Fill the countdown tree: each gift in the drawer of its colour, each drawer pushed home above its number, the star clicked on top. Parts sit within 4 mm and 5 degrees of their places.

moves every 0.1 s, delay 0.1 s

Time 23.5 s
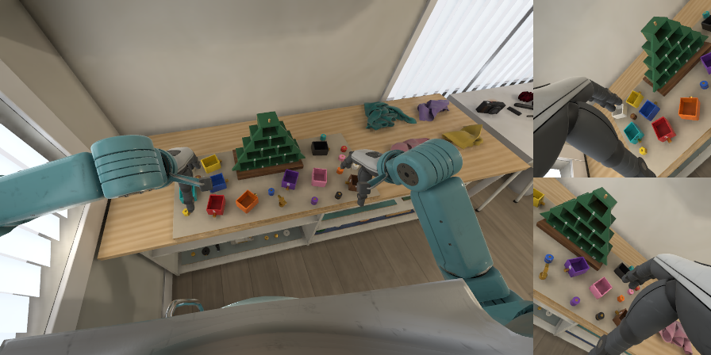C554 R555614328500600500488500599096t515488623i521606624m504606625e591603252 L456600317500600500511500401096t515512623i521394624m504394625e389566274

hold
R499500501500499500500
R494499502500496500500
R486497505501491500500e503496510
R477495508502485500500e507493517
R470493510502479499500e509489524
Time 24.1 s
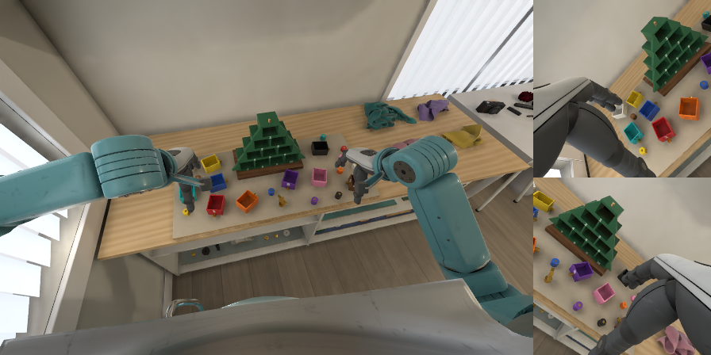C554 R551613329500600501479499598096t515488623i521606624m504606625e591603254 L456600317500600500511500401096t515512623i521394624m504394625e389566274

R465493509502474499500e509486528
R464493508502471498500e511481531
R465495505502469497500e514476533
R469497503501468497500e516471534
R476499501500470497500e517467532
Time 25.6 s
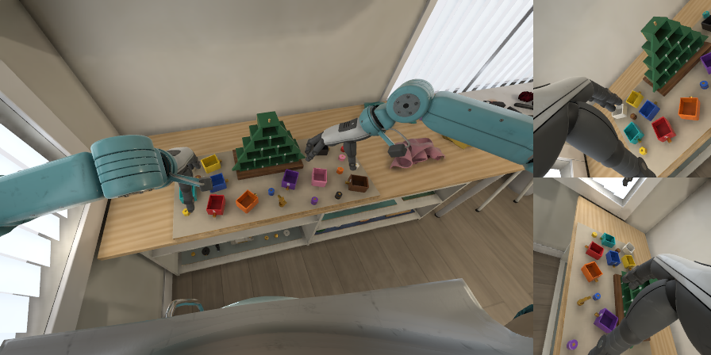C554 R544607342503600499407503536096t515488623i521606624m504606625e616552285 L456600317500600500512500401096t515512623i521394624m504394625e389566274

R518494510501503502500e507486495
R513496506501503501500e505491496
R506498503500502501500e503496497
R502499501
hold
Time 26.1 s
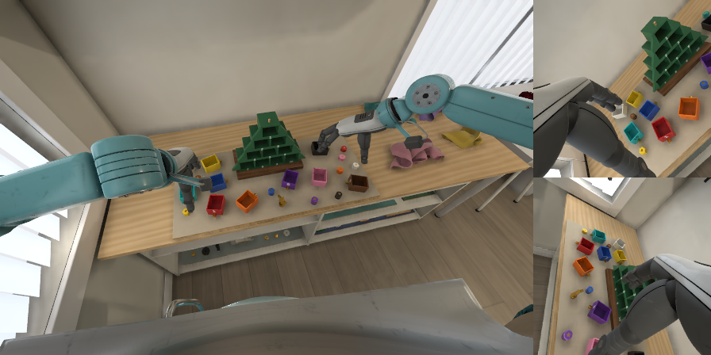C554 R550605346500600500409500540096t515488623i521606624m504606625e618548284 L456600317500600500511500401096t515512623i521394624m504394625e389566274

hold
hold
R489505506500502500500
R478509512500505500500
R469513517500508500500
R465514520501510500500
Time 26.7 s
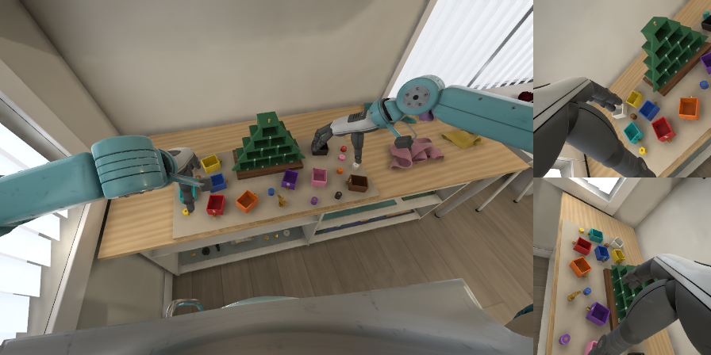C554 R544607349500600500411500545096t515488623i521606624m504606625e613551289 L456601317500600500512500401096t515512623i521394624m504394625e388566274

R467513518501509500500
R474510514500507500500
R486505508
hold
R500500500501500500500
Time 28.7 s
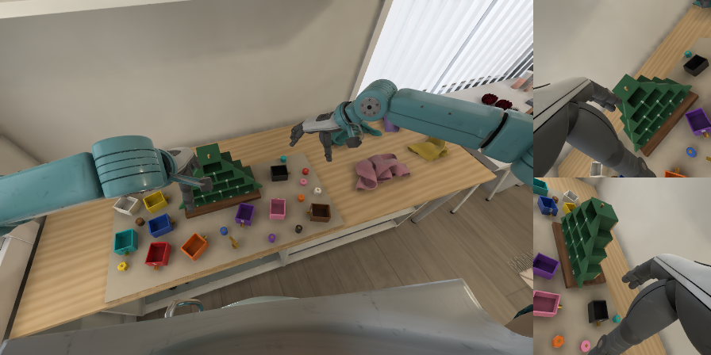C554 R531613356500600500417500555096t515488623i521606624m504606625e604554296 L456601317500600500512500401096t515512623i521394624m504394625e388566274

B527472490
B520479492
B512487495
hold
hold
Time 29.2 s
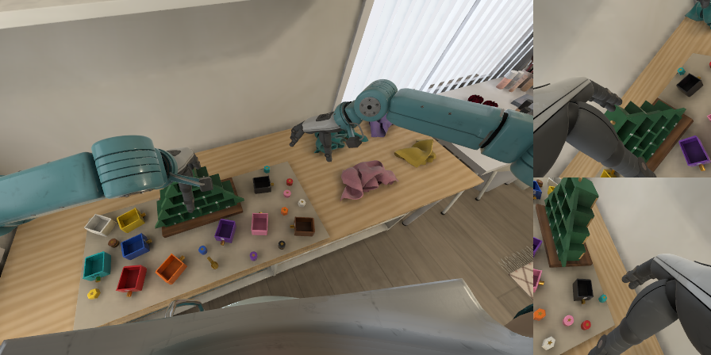C554 R531613356500600500417500555096t515488623i521606624m504606625e604554296 L456601317499600500512500401096t515512623i521394624m504394625e388566273

hold
hold
hold
hold
hold
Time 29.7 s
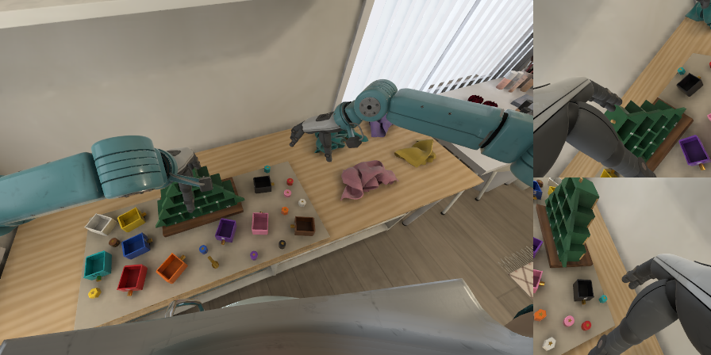C554 R531613356500600500417500555096t515488623i521606624m504606625e604554296 L456601317500600500512500401096t515512623i521394624m504394625e388566274

hold
R500502500 L500502500
R500506500e500512499 L500506500e502513498
R500512500e500522498 L500511500e504525497
R500517500e500528499 L500516500e505531498
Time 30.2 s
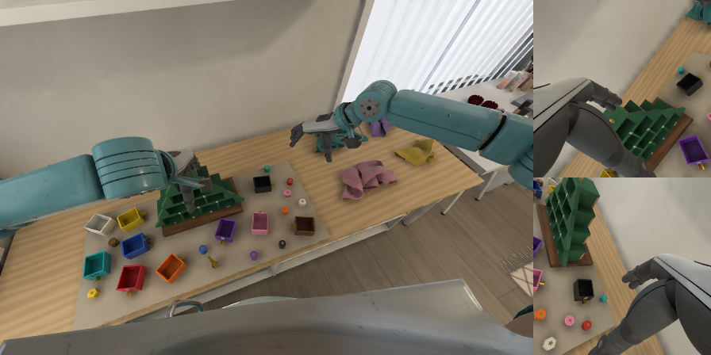C554 R531613356500600500417500555096t515488623i521606624m504606625e604554296 L456601317500600500512500401096t515512623i521394624m504394625e389566273

R500520501e500530499 L500521501e504533498
R500526500e499532499 L500526501e504535498
R500528500e499532499 L500528500e504535497
R500524500e500529500 L500524500e503532498
R500521500e500527501 L500521500e503529500
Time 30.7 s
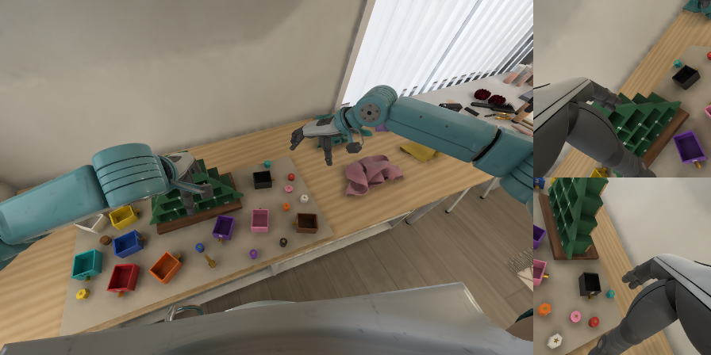C554 R531615354500600500417500555096t515488623i521606624m504606625e604560293 L456603315500600500512500401096t515512623i521394624m504394625e391573270

R500521500e500526501 L500520500e503528501
R500522500e500526501 L501522500e503529501
R500521500e501525501 L501521500e503528502
R500521500e501525501 L500521500e503528501
R500522500499500500500e500525501 L499521500e503528500
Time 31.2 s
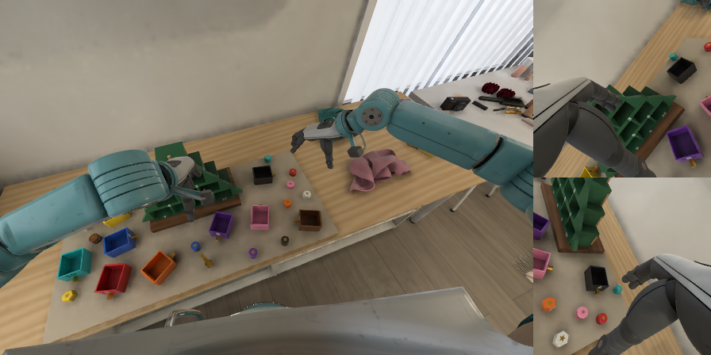C554 R532615351500600500417500555096t515488623i521606624m504606625e605562291 L456603312500600500512500401096t515512623i521394624m504394625e393577267

R500520500e501524501 L500520500e503527501
R500520500e501524501 L500520500e503527502
R500520500e501525501 L500521500e503528502
R500520500e501525501 L500521500e503528502
R500521500e501525501 L500521500e504529502
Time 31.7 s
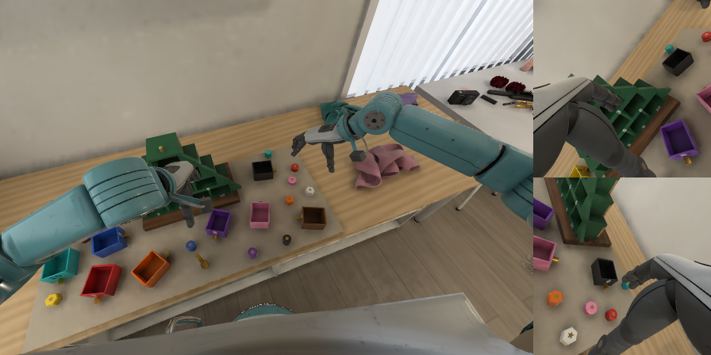C554 R532615348500600499417500555096t515488623i521606624m504606625e606565288 L457603309500600500512500401096t515512623i521394624m504394625e395581264

R500521500e501526501 L500521500e504529502
R500521500e501526501 L500520500e505530502
R500520500e502525501 L500520500e506530502
R500519500e502525501 L500519500e506530502
R500515500501500500500e502524502 L500516500e505526506
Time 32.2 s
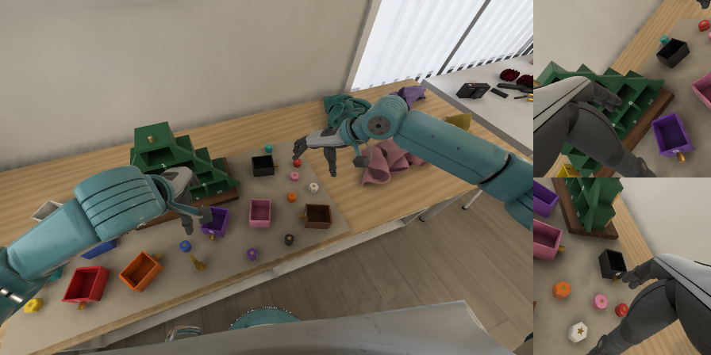C554 R532614344500600499417500555096t515488623i521606624m504606625e607567285 L457602305500600500512500401096t515512623i521394624m504394625e397585261

R500510500e501520501 L500510500e502517508
Re500512500 L500504500e500506506
R500500500
hold
hold
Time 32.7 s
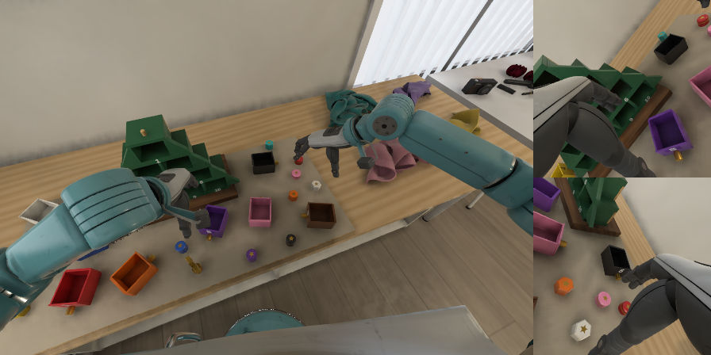C554 R533612342500600500417500555096t515488623i521606624m504606625e608569283 L457600303500600500512500401096t515512623i521394624m504394625e398587261

hold
hold
Lm500503500
Li498500500m500520498
Li496500500m500547483
Li495500500m502555459
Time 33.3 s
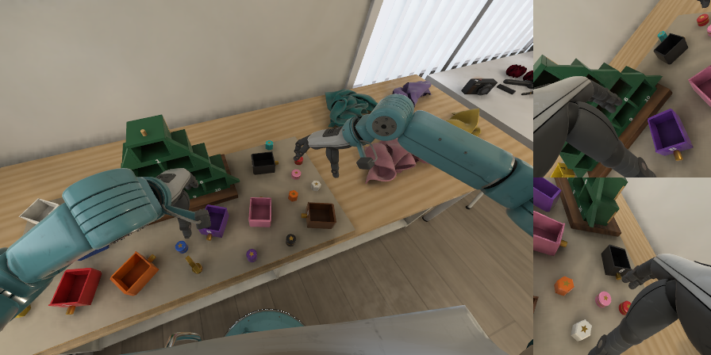C554 R533612341500600500417500555096t515488623i521606624m504606625e608569283 L457600303500600500512500401096t515512623i521394624m504401625e398587261

Lm502537455
Li498500500m502514469
hold
hold
hold
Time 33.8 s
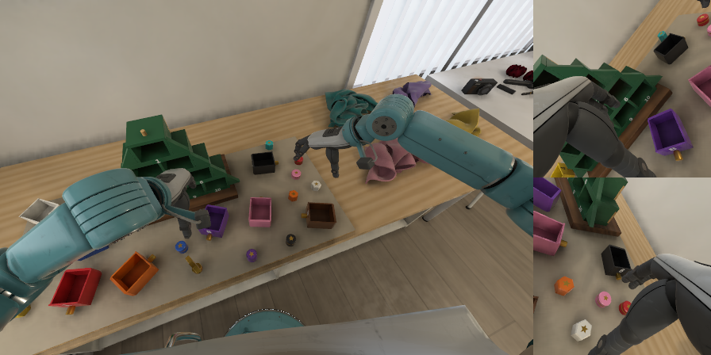C554 R533612341500600500417500555096t515488623i521606624m504606625e608569283 L457600303500600500512500401072t515512623i515395624m506457575e398587261

Rm500497500 Lm500500499
Ri498500500m500480498
Ri496500500m500453483
Ri495500500m502445459
Rm502463455
Ri498500500m502486469
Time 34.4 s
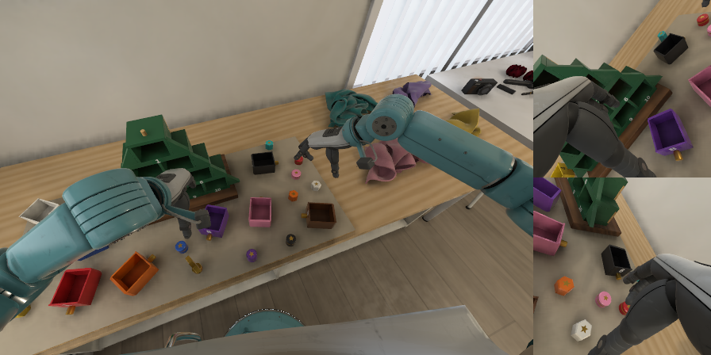C554 R533612341500600500417500555074t515488623i517605624m505550596e608569283 L457600303500600500512500401072t515512623i515394624m506457574e398587261

hold
Rm500499496
Rt500501500i500499500
R493505505500505500500t500506501i500493501m500500499
R484513511500513500500t500511501i500488501
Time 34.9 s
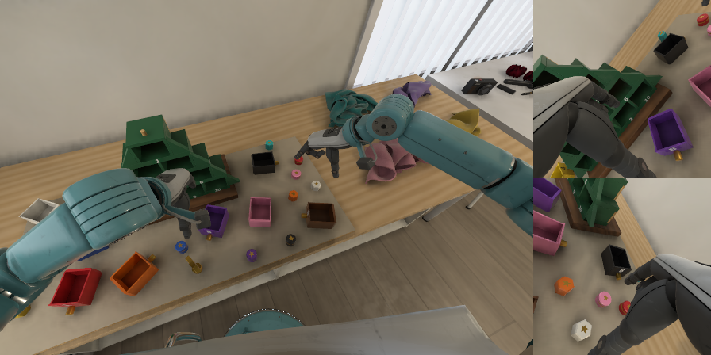C554 R533612341500600500417500555071t515488623i516605624m506543575e608569283 L457600303500600500512500401072t515512623i515394624m506457574e398587261

R479520515500520500500t500515501i500485501 L500500500
R478523517500524500500t500513500i500486500
R482523514500521500500t500512500i500487500
R489522508500514500500t500506500i500495500
R496515503501507500500t500506500i500496500
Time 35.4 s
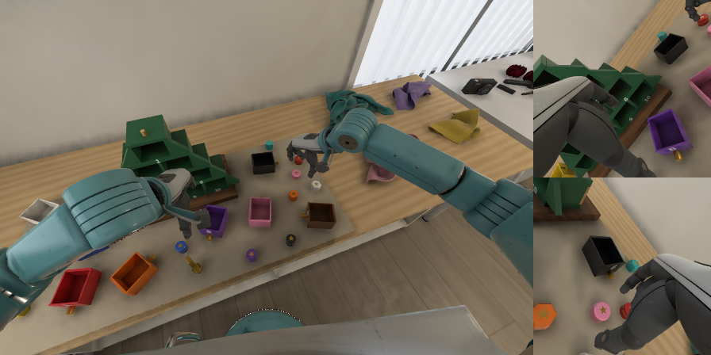C554 R523622349500600499439500579042t515507624i516584625m506543574e596578287 L457600303500600500512500401072t515512623i515394624m506457574e399587261

R499506501t500505500
hold
Rt500504500i500494500
Rt500499500i500499500
R500506500t500504500i500495500
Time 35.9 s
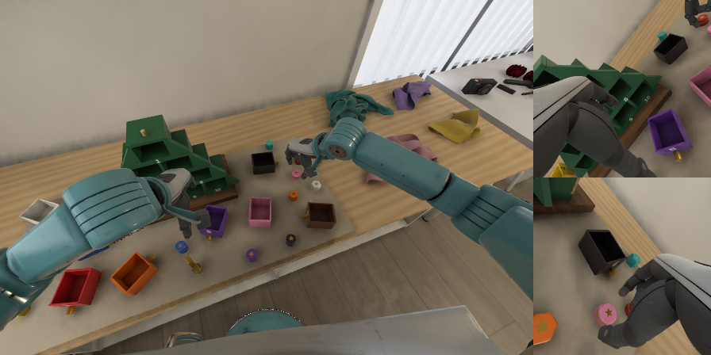C554 R522626350500600500444500583032t515514624i516578625m506543574e594580286 L457600303500600500512500401072t515512623i515394624m506457574e399587261

R500515500t500510500i500491500
R500515500t500511500
R500508500t500504500i500495500
R500503500t500503500i500497500
Rt500503499i500496499
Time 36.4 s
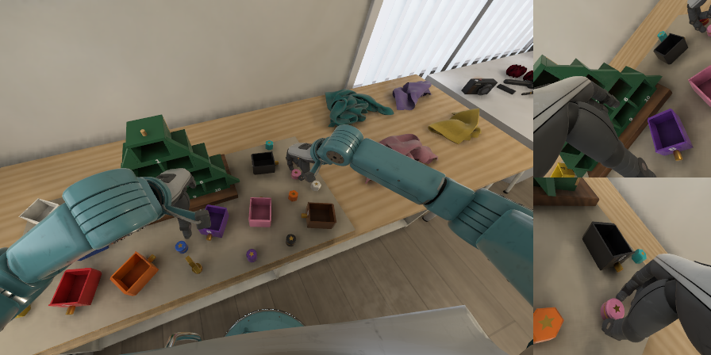C554 R522630350500600500444500583018t515523624i516569625m506543574e593582285 L457600303500600500512500401072t515512623i515394624m506457574e399587261

Rt499500500i499500500
R500499500t500502500i500498500
R497490496t501511498i501490498m500500498
R492478489t502519495i503481494m500500497
R482475478m500500497
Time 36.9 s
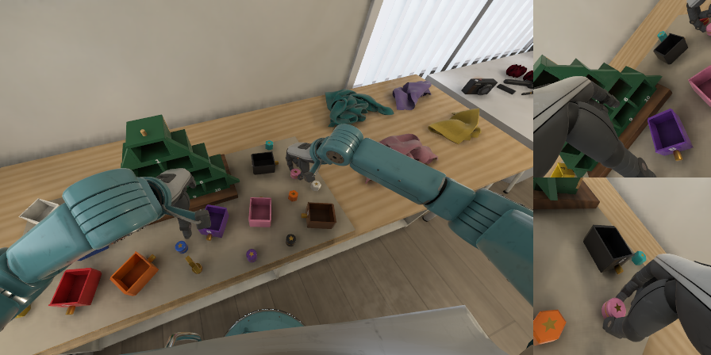C554 R521628348500600500444500583014t515526624i516566625m506543573e593582285 L457600303500600500512500401072t515512623i515394624m506457574e398587261

R472480465499499500500t501513496i502487496m500500497
R466486457t501510497i501490497m500500497
R464489455500498499500t500509498i500491498m500500497
R466492457m500500497
R468494459500499500500t501509498m500500497
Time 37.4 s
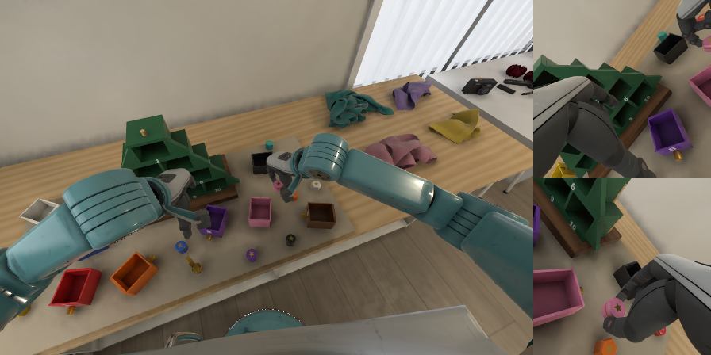C554 R503619326501600501442500582014t515526624i515566625m506543568e586586286 L457600303500600500512500401072t515512623i515394624m506457574e399587261

R473497466t501508499i501492498m500500497
R480500475t501506499i501494498m500500497e484506500
R488502486499499500500t501504499i501496499m500501498e491503501
Rt500504499i500497499m500501500
R499501499t500505499i500496499
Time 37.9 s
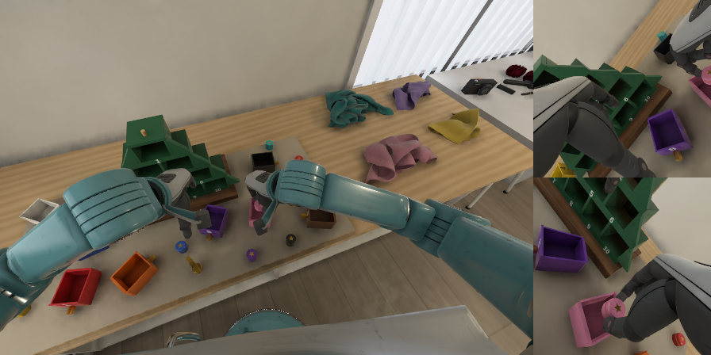C554 R494618315500600500441500581015t515525624i515566625m506544564e578590285 L457600303500600500512500401072t515512623i515394624m506457574e399587261

Rt500508498i501493498
Rt501510498i502490498m500500499
R501507500t501511498
R501516499i501489497
R501520499t501510498i501490497m500501499
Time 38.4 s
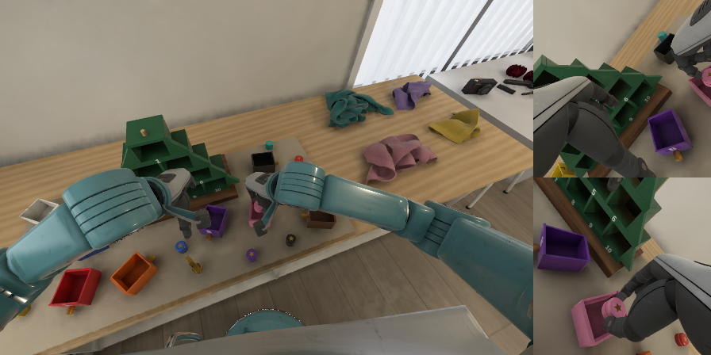C554 R494621314500600500441500581014t515526624i516566625m506544563e579591284 L457600303500600500512500401072t515512623i515394624m506457574e399587261

R500518499t501507498i501492498
R500512500t501506499i501495499
Rt500505499
Rm500499501
Ri500495499
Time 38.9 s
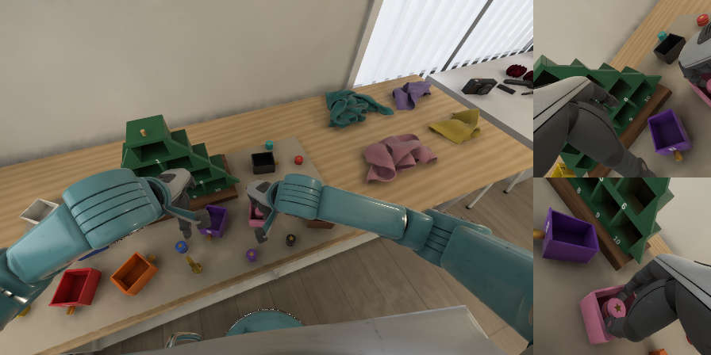C554 R495627314500600500441500581015t515525624i516566625m506545563e580592282 L457600303500600500512500401072t515512623i515394624m506457574e399587261

Rt500505499i500496499
Rt500502500i500498500
R500499500t500499500i501500500m500501499
Rt500499500i500501500
Rt500498500i500502500
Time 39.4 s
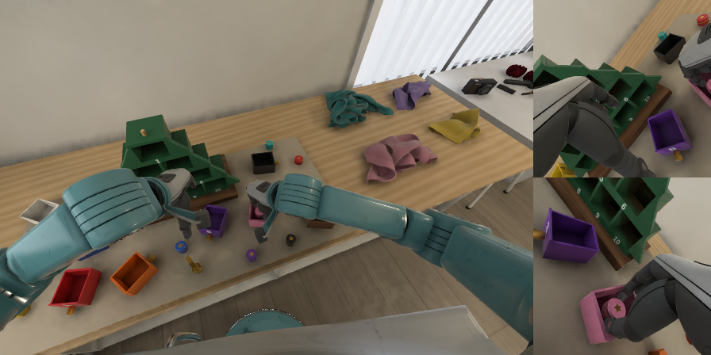C554 R495627314500600500441500581017t515524624i516567625m506545563e580592282 L457600303500600500512500401072t515512623i515394624m506457574e399587261

R500496500t500498500i500502500
R500492500t500497500i500502500
R500487500t500498500i500503500m500499505
R500484500m500498507
R500487500m500498507
